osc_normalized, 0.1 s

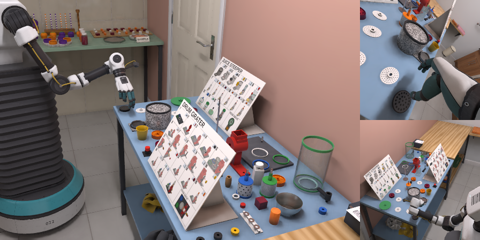R 451 -417 66, 1 0 -100, -3 -100 0, 68, tips 15 6 124, 24 89 126, 6 88 126, -10 40 66, -21 39 60. Base. Camera -221 -1973 822, 48 75 -45, 85 -52 4

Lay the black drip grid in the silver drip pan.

[0.007, 0.104, -0.017, -0.004, -0.002, 0.020, -0.42, 0.000, 0.000, 0.000, 0.000, 0.000, 0.000, 0.000, 0.000, 0.000, 0.000, 0.000, 0.000, 0.000, 0.000, 0.000, 0.000, 0.000, 0.000]
